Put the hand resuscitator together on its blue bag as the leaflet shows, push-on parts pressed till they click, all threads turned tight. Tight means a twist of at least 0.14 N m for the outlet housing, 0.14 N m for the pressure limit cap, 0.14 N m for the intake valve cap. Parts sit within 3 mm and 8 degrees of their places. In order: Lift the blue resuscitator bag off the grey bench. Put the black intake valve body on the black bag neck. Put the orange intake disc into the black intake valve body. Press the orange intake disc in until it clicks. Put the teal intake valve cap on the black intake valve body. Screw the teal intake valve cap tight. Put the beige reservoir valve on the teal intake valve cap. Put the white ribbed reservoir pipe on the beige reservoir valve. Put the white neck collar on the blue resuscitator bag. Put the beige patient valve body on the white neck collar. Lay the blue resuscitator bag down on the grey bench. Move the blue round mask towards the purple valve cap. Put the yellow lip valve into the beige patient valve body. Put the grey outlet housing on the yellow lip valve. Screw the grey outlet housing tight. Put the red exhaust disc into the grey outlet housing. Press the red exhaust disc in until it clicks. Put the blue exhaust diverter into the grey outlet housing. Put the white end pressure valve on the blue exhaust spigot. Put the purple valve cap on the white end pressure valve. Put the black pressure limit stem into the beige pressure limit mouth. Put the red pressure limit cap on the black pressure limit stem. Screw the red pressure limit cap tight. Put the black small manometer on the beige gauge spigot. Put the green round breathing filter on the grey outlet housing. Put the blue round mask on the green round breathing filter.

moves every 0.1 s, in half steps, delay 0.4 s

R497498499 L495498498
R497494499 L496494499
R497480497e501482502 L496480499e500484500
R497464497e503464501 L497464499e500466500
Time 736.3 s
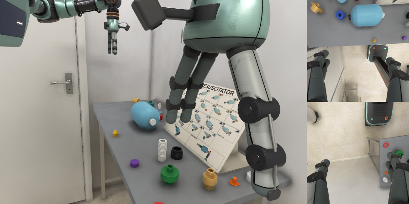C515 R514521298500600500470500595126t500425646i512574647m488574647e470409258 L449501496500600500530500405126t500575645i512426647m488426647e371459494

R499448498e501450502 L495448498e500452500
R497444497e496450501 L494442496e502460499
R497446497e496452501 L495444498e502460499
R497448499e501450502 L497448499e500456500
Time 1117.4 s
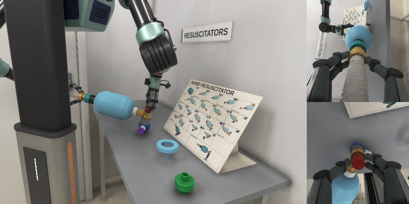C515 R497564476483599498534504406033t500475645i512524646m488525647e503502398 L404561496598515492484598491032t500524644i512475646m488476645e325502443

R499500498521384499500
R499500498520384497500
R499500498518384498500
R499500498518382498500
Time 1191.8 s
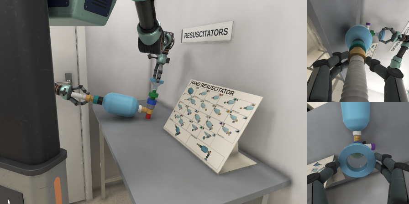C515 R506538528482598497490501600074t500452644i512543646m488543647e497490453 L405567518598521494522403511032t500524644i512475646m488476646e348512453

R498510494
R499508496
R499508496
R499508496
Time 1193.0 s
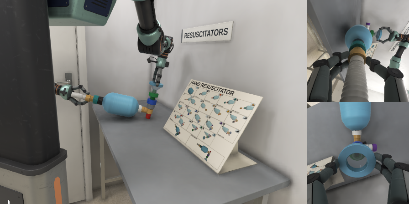C515 R506544528482598497490501600074t500452644i512543646m488543647e497490452 L405567517598521494522403511032t500524644i512475646m488476646e348512453

R494530496
R494532494
hold
hold
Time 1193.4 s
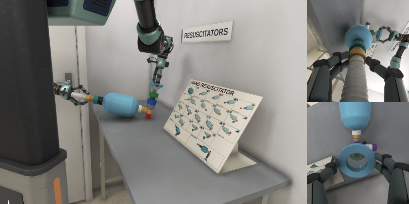C515 R505544528483598497490501600074t500452644i512543646m488543647e497489453 L405567517598521495522403511032t500524644i512475646m488476646e348512453

R497518492
R502504493
R514486497
R527468499
R551456499
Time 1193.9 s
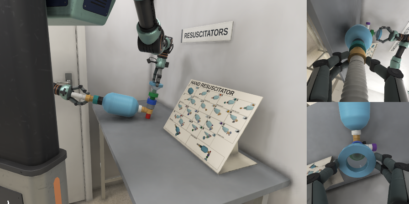C515 R505544528483598498490500600074t500452644i512543646m488543646e497489453 L405567517598521495522403511032t500524644i512475646m488476646e348512453

R570456499501500497500
R570466499
R553476500
R527488499
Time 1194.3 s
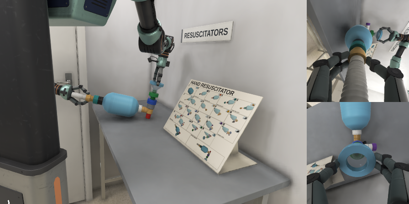C515 R507542529482598496490502599074t500452644i512543646m488543647e498489453 L405567518598521495521403511032t500524644i512475646m488476646e348512453

hold
hold
R501498496
R498498494
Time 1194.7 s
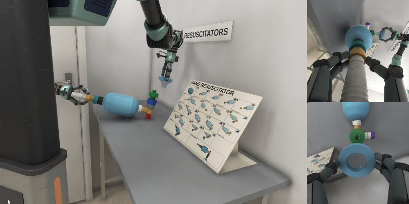C515 R520535529483598497490502599074t500452644i512543646m488543647e506483455 L405567517598521495522403511032t500524644i512475646m488476646e348512453

R479502495
R456506494
R438510492
R435510491
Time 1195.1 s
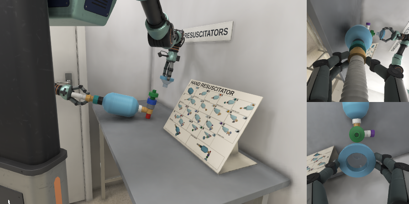C515 R521535530483598497490501599074t500452644i512543646m488543647e506483455 L405567518598521494522403511032t500524644i512475646m488476646e348512453

R451510492503502501500
R472508493
R490504495
hold
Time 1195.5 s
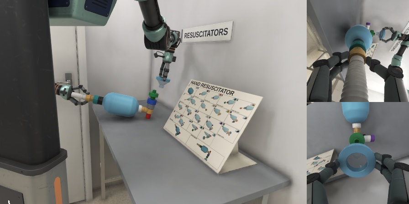C515 R514536529483598497490501599074t500452644i512543646m488543647e502486454 L405567518598521494522403511032t500524644i512475646m488476646e348512453

hold
hold
R501500496498498501500
R501502496
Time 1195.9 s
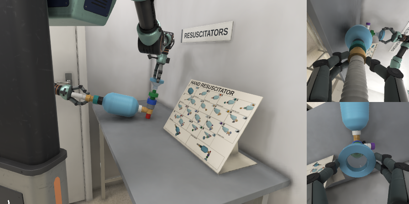C515 R506538528483598498491500600074t500452644i512543646m488543647e497490452 L405567518598521494522403511032t500524644i512475646m488476646e348512453

R501506497498498501500
R501508497
R499508496
R499508496
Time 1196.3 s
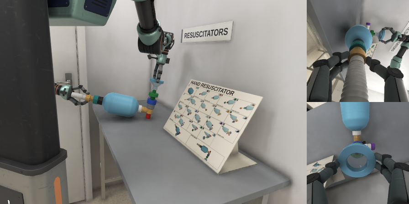C515 R506539528482598497490501600074t500452644i512543646m488543647e497490452 L405567518598521494522403511032t500524644i512475646m488476646e348512453

R499510496
R499510496
R498510494
R498508494
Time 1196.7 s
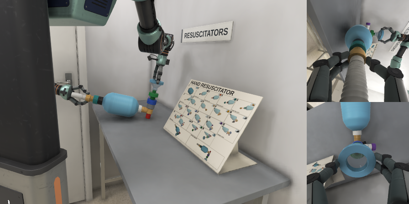C515 R506540528482598496490502599074t500452644i512543646m488543647e497489453 L405567518598521494522403511032t500524644i512475646m488476646e348512453

R499508496
R499510496
R499512496
R496516495
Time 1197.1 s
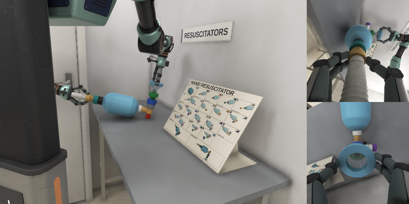C515 R505543528482598496490502599074t500452644i512543646m488543647e497490453 L405567518598521494522403511032t500524644i512475646m488476646e348512453

R496520495
R494524496
R494528496
R494532494
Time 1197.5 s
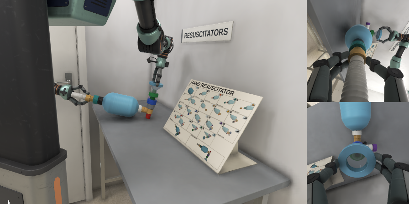C515 R505544528482598497490501599074t500452644i512543646m488543647e497489453 L405567517598521495522403511032t500524644i512475646m488476646e348512453

R493536492
R493540492
R492542490498500501500
hold
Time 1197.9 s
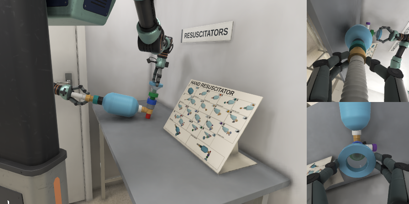C515 R505544529483598497490501599073t500452644i512543646m488543646e497489453 L405567517598521495522403511032t500524644i512475646m488476646e348512453

hold
R497514492
R502492493
R505488496
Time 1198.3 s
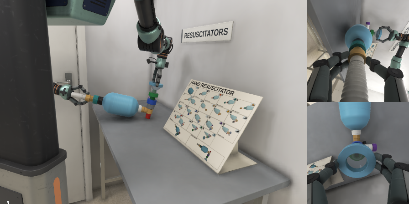C515 R505544529483599497489501599073t500452644i512542646m488542646e497488454 L405567517598521495522403511032t500524644i512475646m488476646e348512454

R502488495
hold
Lt500462480m500531487
hold
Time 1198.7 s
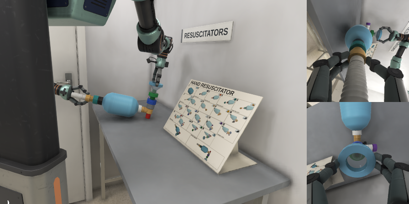C515 R505544529483598496489502599073t500452644i512542646m488542646e497489453 L405567518598521495522403511032t500524644i512475646m488476646e348512453

hold
hold
R504496499
R503496497t500537493i500470494m500470494
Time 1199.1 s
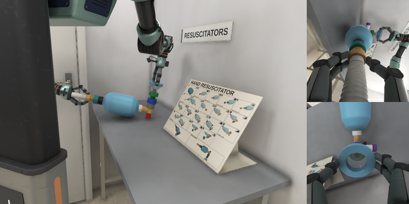C515 R505543528483598497490502599073t500452644i512542646m488542646e496490452 L405567517598521494521403510032t500524644i512475646m488476646e348512453

Rt500513499i500489499m500489499
R500498494t500499500i500501500m500501500
Rt500498500i500502500m500502500
Rt500497500i500503500m500503500
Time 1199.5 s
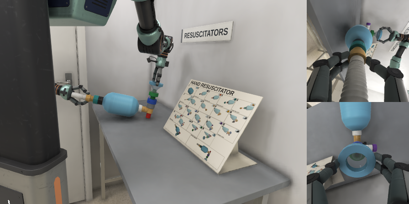C515 R505543528483598496490502599074t500452644i512542646m488542646e496490453 L405567518598521494521403511032t500524644i512475646m488476646e348512453

R501496497t500497500i500504500m500504500
R501496497t500495501i500508500m500507500
R503490497t500498501i500506500
R503482497t500500501
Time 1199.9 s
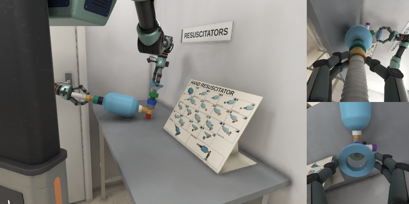C515 R505543528483598497490502599079t500449644i512545646m488545647e496490452 L405567517598521494522403511032t500524644i512475646m488476646e348512453

R505470496t500502501
R507462495
R508470497
hold
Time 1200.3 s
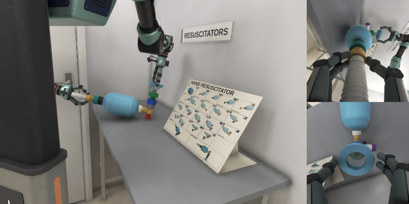C515 R506542528483598497490502599089t500445645i512551646m488551647e497490453 L405567518598521494522403511032t500524644i512475646m488476646e348512453

R501498496
hold
R501498496500502500500
R509496495502510499500
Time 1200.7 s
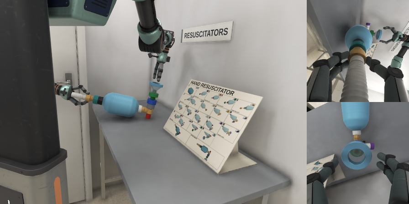C515 R507536528483598497490501599088t500446646i512552646m488552647e497489453 L405567518598521494522403511032t500524644i512475646m488476646e348512453

R516496492504518499500
R525494487506528498500
R529490486508536497500 L501496496502500499500
R532488482508540497500 L502500493510502499500
R529488481508538497500 L500506489521504499500
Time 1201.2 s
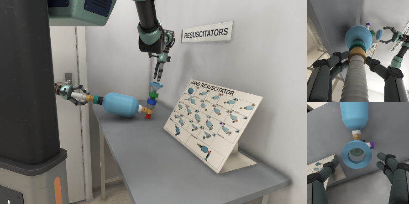C515 R508536528483599498494501600088t500446646i512552646m488552647e497489453 L405567518598521494522403511032t500524644i512475646m488476646e348512453

R531488479508538497500 L501512485532506499500
R528486477510538499500 L502514482538506499500
R527484475510538499500 L503514480542506498500
R526482472510538499500 L503514480544508497500
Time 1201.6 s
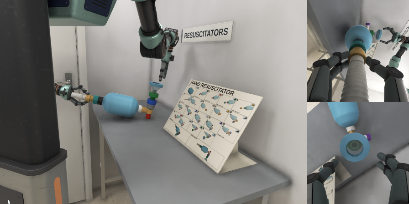C515 R514534526485599507519496598088t500446646i512552646m488552647e499494448 L405568517598521494521402506032t500524644i512475646m488476646e348512453

R524482471509538501500 L503516480542508498500
R523484469509538501500 L504516482542506498500
R520488467509538501500 L503514480540504499500
R518494462509538501500 L503512478542506498500
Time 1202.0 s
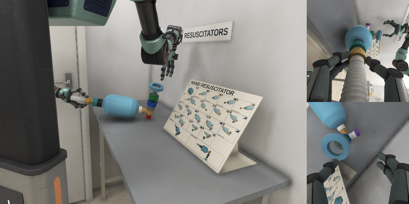C515 R519532522490598517544489589088t500446646i512552646m488552647e501500442 L405571514598522496520404479032t500524644i512475646m488476646e348513451

R517500458509540501500 L502512476542506498500
R514506455508540504500 L503512478542506498500
R513514453508540504500 L505512477542504498500
R510518450508538504500 L504512475544504497500
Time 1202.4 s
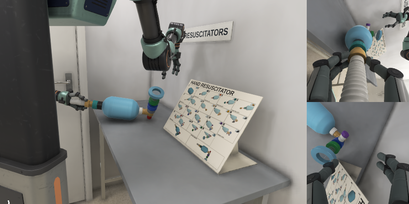C515 R524529516495597525567484573088t500446646i512552646m488552647e503505434 L406574510598521498518414452032t500524644i512475646m488476646e348514448

R509520448506536504500 L502510476542504498500
R506520445506538504500 L500508477542504498500
R504518446508538506500 L502510476540502499500
R502516444508538506500 L503510478540502499500
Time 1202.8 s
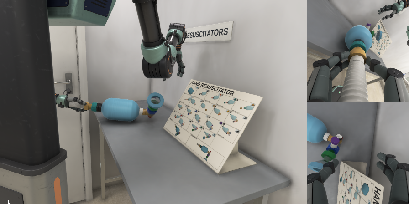C515 R526531508501595531584482551088t500446646i512552646m488552647e504511423 L406577506598520500514432428032t500524644i512475646m488476646e348515445

R499510443508536506500 L503510478540502499500
R495508444509534507500 L503508480538502499500
R493506445509534507500 L502508482534502499500
R491502446509534507500 L503506484527502499500
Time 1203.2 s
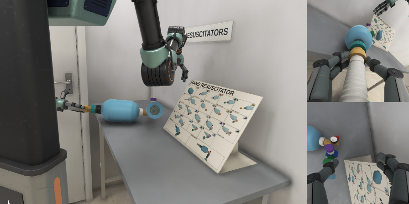C515 R528535497507593535595483525088t500446646i512552646m488552647e504516410 L406580502598519504512457411032t500524644i512475646m488476646e348515441

R487500445512532509500 L502506487523500500500
R485496446512532509500 L502504487521500499500
R483494445510530511500 L500504487521500499500
R480490450510528511500 L500504489519500500500
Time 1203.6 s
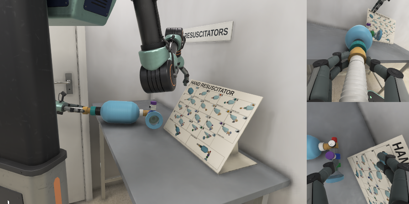C515 R527537486512591539599487500088t500446646i512552646m488552647e504518396 L407581498598516507510481402032t500524644i512475646m488476646e348516438

R483492459510522509500 L501504491517500500500
R488492472506516506500 L502502493510500499500
R493496486503508503500
R496498495 L502500499500500500500
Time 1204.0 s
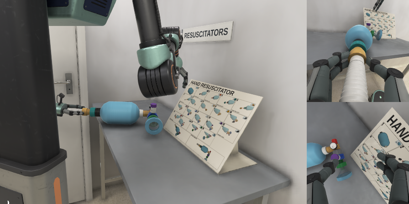C515 R524536475515589543597495477088t500446646i512552646m488552647e503518382 L407583496599515509509497401032t500524644i512475646m488476646e349516436

hold
hold
hold
hold
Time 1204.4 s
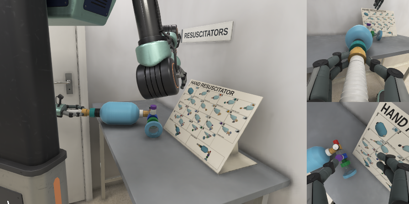C515 R521535471516588545595500468088t500446646i512552646m488552647e503517373 L407583495599514510509503400032t500524644i512475646m488476646e349516436

R501500497
R502500499
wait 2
R499500498
hold
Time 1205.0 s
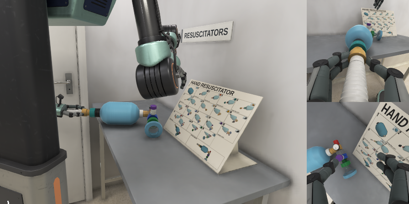C515 R521535471515588545595500468088t500446646i512552646m488552647e503517373 L407583495599514509509503400032t500524644i512475646m488476646e349516436

L501500497500502500500
L501500497499504498500
L502500499506504498500
L502500499519502500500
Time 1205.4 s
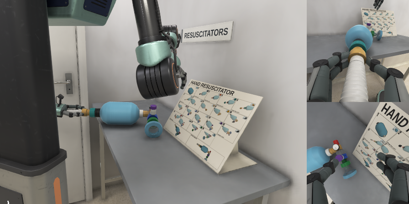C515 R522535471515588545595500468088t500446646i512552646m488552647e503517373 L407583495599514509509503400032t500524644i512475646m488476646e349516436

L501500497528502501500
L499500498529500503500
L499498498518500502500
L499498498503500501500
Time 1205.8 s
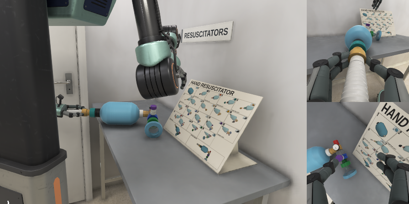C515 R522535471515588545595500468088t500446646i512552646m488552647e503517373 L407583495599513508507506400032t500524644i512475646m488476646e350516437

L499498498496500499500
hold
hold
Lt500470487i500526490m500524491
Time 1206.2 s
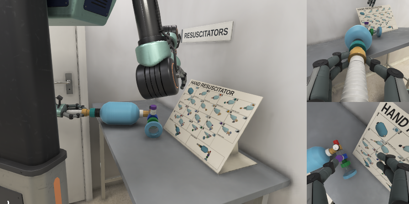C515 R522535471515588545595500468088t500446646i512552646m488552647e503517373 L407583495599513509507521402032t500524644i512475646m488476646e350517437

Lt500489497i500510498m500509498
Lt500501500i500499500m500499500
Lt500502500i500498500m500498500
Lt500503500i500497500m500497500
Lt500503500i500497500m500497500
Lt500513500i500488500m500487500
Lt500513500i500487500m500487500
Li500490500
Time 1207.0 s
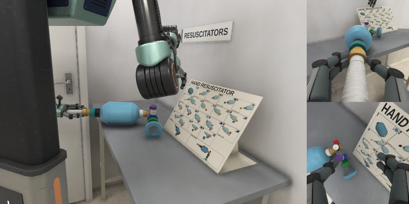C515 R522535471515588545595500468088t500446646i512552646m488552647e503517373 L407583495599512509507519402037t500527645i512473646m488474646e350516437

Lm500495500
hold
hold
hold
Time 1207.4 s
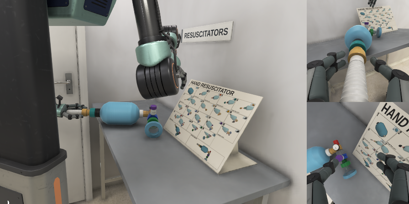C515 R522535471515588545595500468088t500446646i512552646m488552647e503517373 L407583495599513509507519402060t500539645i512462646m488462646e350517437

hold
L489486498
L476470498t500501500
L459444498501500502500
L450420496
L447394495
L453382493
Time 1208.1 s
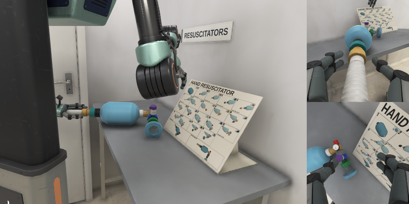C515 R522535471515588545595500468088t500446646i512552646m488552647e503517373 L406583495599512509507519402065t500541645i512459646m488459646e349516436

L468396492
L480426492
L492458496
hold
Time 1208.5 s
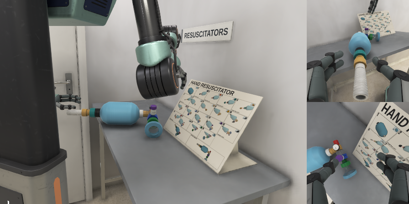C515 R522535471515588545595500468088t500446646i512552646m488552647e503517373 L397568495599514509506519402065t500542645i512459646m488459646e334510427

L502496499499500498500
L499500498
hold
hold
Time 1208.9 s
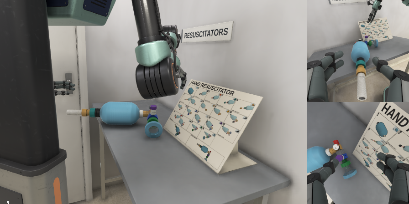C515 R521535471516588545595500468088t500446646i512552646m488552647e503517373 L392552494599514509506519402065t500542645i512459646m488459646e320500423

hold
L501498497
hold
hold
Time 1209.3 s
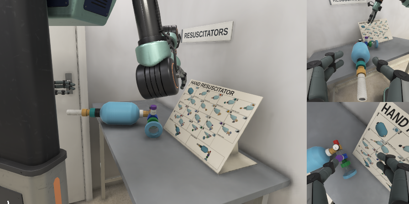C515 R522535471515588545595500468088t500446646i512552646m488552647e503517373 L392552494599513509506518402065t500542645i512459646m488459646e320500424

hold
hold
hold
hold
